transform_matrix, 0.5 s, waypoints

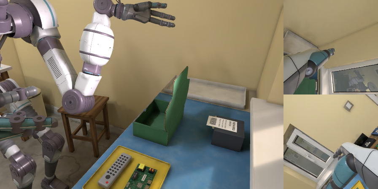R 691 -300 355, 43 90 -4, 90 -43 -3, 85, tips 21 -14 152, 22 130 153, 8 54 93. L 708 300 473, 95 -33 0, -30 -88 37, 19, tips 75 -118 103, 38 -164 133, 6 -152 150. Base. Camera 1018 -507 554, -39 80 -46, 90 44 1
right matrix: 0.040 0.901 0.432 0.691 0.023 -0.433 0.901 -0.300 0.999 -0.027 -0.038 0.355; gripper: 0.085; thumb: 0.021 -0.014 0.152; index: 0.022 0.130 0.153; middle: 0.008 0.054 0.093
left matrix: 0.118 -0.303 0.946 0.708 0.351 -0.878 -0.325 0.300 0.929 0.370 0.003 0.473; gripper: 0.019; thumb: 0.075 -0.118 0.103; index: 0.038 -0.164 0.133; middle: 0.006 -0.152 0.150
base: 0.000 0.000 0.000

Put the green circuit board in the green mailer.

right gripper: 0.086; index: 0.022 0.129 0.153; middle: 0.008 0.055 0.093
left matrix: 0.117 -0.303 0.946 0.708 0.351 -0.878 -0.325 0.300 0.929 0.370 0.003 0.474; gripper: 0.000; thumb: 0.044 -0.097 0.116; index: 0.040 -0.137 0.150; middle: 0.007 -0.050 0.083
